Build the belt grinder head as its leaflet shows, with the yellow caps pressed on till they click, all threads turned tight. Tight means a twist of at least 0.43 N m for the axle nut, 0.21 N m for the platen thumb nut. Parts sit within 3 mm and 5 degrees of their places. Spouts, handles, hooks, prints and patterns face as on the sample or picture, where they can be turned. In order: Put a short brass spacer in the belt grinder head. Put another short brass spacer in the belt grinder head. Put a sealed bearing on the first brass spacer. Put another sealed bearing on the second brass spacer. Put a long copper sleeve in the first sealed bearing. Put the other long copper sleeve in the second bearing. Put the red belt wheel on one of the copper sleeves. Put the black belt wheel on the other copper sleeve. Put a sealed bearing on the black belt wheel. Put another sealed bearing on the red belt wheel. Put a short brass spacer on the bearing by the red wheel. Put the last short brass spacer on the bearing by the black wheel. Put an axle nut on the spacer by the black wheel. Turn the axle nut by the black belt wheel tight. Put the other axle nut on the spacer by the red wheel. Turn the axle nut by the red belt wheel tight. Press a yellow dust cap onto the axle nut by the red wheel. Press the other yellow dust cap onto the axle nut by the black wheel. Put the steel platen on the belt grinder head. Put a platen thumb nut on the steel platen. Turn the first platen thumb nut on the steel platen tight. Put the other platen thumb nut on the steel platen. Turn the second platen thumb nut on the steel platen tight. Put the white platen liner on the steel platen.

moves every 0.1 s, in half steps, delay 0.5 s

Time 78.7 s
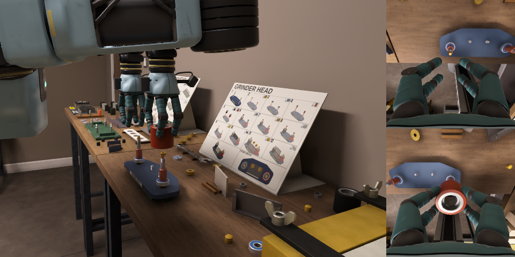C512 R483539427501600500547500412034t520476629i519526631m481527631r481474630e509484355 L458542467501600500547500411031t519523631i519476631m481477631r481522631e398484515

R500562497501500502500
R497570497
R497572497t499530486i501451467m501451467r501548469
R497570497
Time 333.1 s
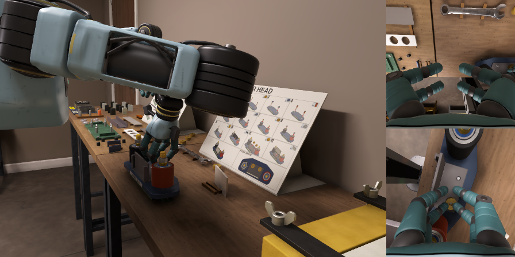C512 R478564446477595523570500571007t519489631i519511631m481512631r481488632e510506359 L464532516500600499548499412024t519520609i519480609m481481609r481520609e391484538

R503518500499542498500
R505518503495582497500
R511520504492618497500r500501500
R515522502490640498500
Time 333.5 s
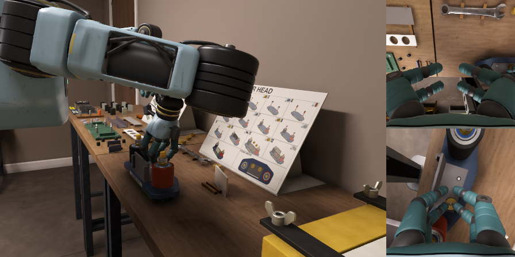C512 R478564446477595523570500571007t519489631i519511631m481512631r481488632e510506360 L464532516500600499548499412024t519520609i519480609m481481609r481520609e391484538

R518524500490650501500e496520532
R520524496491656502500
R519524491491656505500
R517524486491658505500
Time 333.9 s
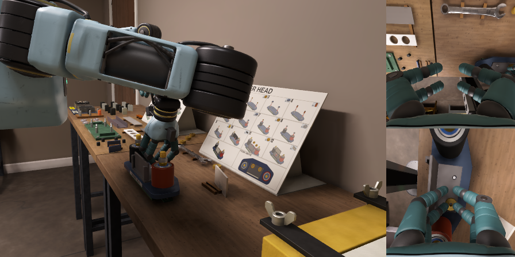C512 R478565447488596527590500543007t519489631i519511631m481512631r481488631e510507360 L464532516501600499548499412024t519520609i519480609m481481609r481520609e391484538

R514522483492658507500r500501501
R511522480495654507500
R507522478498638507500
R504522480500616506500m500500502r500500502
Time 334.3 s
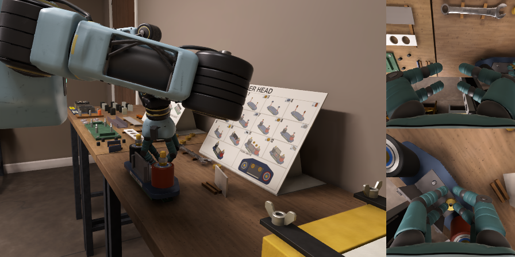C512 R482566448509597521592500461007t519489631i519511631m481512630r481488630e510509366 L464532517501600499548499412024t519520609i519480609m481481609r481520609e391484538

R504520483498594504500
R498520486500576503500
R496520490500552500500m500502503r500497503
R495520494
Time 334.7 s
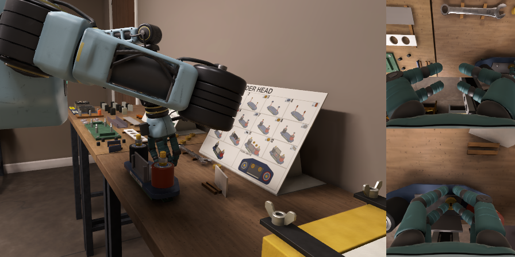C512 R484566445515599506532501405007t519489631i519511631m481510630r481490630e508515372 L464532516501600499548499412024t519520609i519480609m481481609r481520609e391484538

R495520497499512498500m500503503r500495503
hold
Rm500504503r500494503
Rr500493503
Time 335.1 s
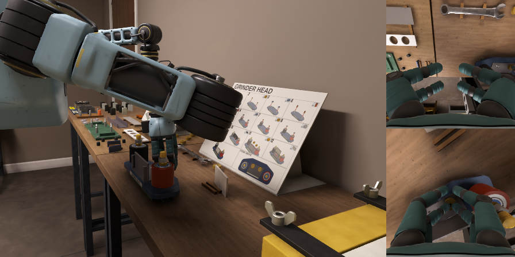C512 R485566442513599499487501401007t519489631i519511631m481510630r481492630e507518373 L464532516500600499548499412024t519520609i519480609m481481609r481520609e391484538

R493518498m500505503
R493508498i500502501r500492503
R493494501500496497500m500506503r500491503e505484506
R492492507500460494500m500507503e512464505
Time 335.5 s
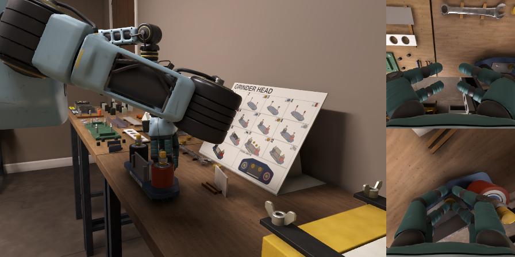C512 R485566442512599498482500402006t519489631i519511631m481509631r481492631e506518373 L464532516500600499548499412024t519520609i519480609m481481609r481520609e391484538

R492492512501416492500r500491503
R493494514504380489500i500500499r500495501
R493494514504362489500i500499500m500500499r500502499
R489496512506356489500m500497498r500505498
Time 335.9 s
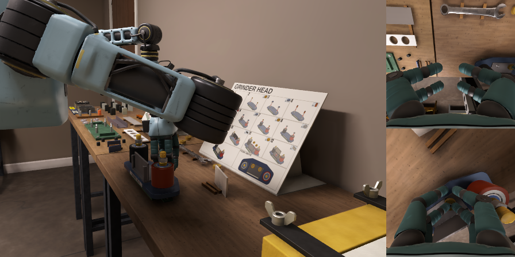C512 R485566442513599498483500402006t519489631i519511631m481509631r481491631e507518373 L464532516500600499548499412024t519520609i519480609m481481609r481520609e391484538

R487498509508354491500r500505498
R484498506510354494500
R483498504512358495500
R486506502509394498500
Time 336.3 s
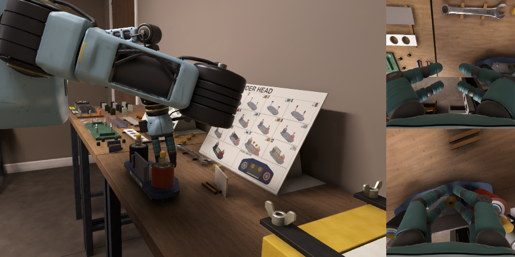C512 R484565445516598507538500407007t519489631i519512631m481515633r481483633e509511372 L464532517501600499548499412024t519520609i519480609m481481609r481520609e390484538

R492516499506438498500
R496522498
R499522498500496500500
R502522499498526501500m500499500
